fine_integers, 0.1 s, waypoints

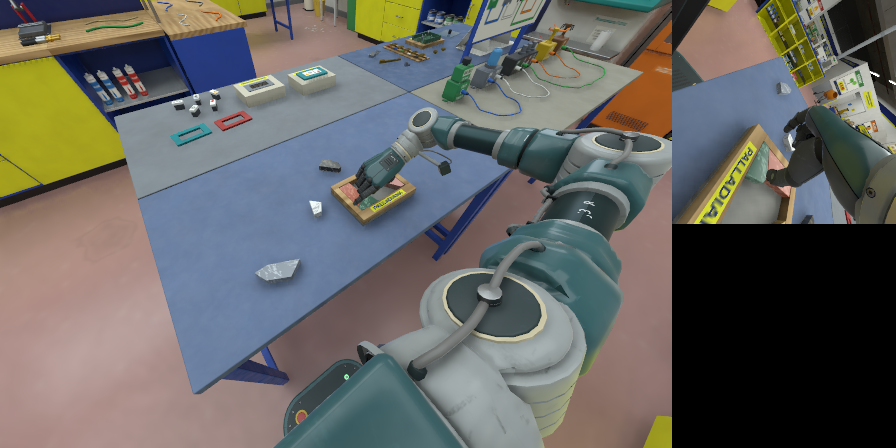R 419 -379 73, 30 26 -92, -18 96 21, 45, tips 15 6 124, 15 88 126, 6 43 74, -10 40 65, -21 39 59. Base. Camera 111 -50 545, 48 -35 -81, -59 -81 0
41864,-37850,7256,-2122,27885,3390,4465,1463,578,12441,1472,8751,12551,633,4335,7378,-992,4008,6537,-2134,3935,5885,0,0,0

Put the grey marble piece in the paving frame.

40901,-26474,10571,-6654,26831,3500,3152,1566,1643,12441,1575,7652,12551,632,4335,7245,-1000,4098,6418,-2054,3961,5851,-20,-88,2
